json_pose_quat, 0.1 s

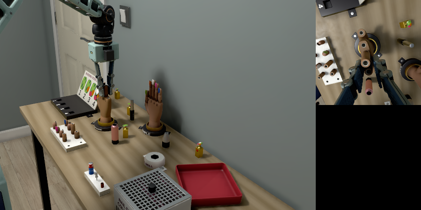R 523 394 159, 1 0 -100, 100 2 1, 22. Base. Camera 65 -604 575, 53 75 -40, 82 -57 3
{"arm": {"position": [0.523, 0.394, 0.159], "rotation": [0.002, 0.701, 0.713, 0.004], "gripper": 0.022}, "base": [0.000, 0.000, 0.000]}

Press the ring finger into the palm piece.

{"arm": {"gripper": 0.030}}
